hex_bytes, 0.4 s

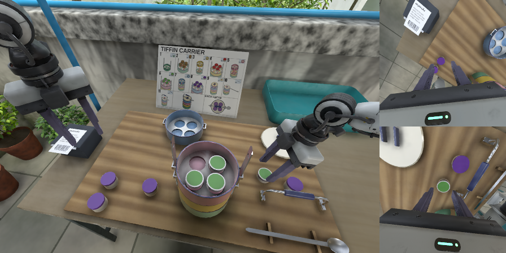R 256 474 264, -21 98 0, -1 0 -100, 60. L -279 324 281, 0 100 0, 81 0 58, 55. Base. Camera 547, 0 72 69, 100 0 0

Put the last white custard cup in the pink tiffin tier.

853809965800800800882800800800800800800920800800800
